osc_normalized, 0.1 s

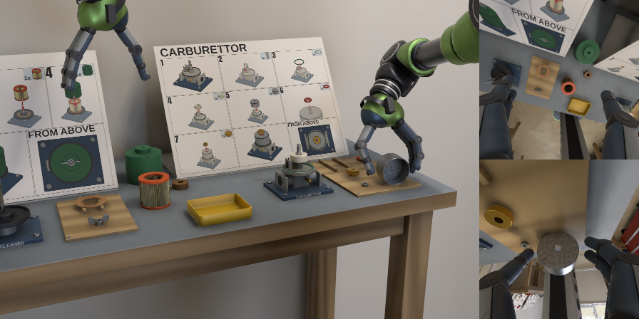R 453 -269 39, -49 20 -85, -37 -93 0, 78, tips 0 -48 145, 12 47 147, -12 47 147. L 716 220 239, 4 0 -100, 0 -100 0, 126, tips 0 75 145, 12 -74 147, -12 -74 147. Base. Camera -308 627 423, 79 -54 -31, -57 -82 -1

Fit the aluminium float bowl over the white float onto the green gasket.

[0.003, -0.001, 0.000, 0.001, 0.010, -0.001, -0.24, 0.000, 0.000, 0.000, 0.000, 0.000, 0.000, 0.000, 0.000, 0.000, 0.000, 0.000, 0.000, 0.000, 0.000, 0.000, -1.00, 0.000, 0.000, 0.000, 0.000, 0.000, 0.000, 0.000, 0.000, 0.000, 0.000, 0.000, 0.000]
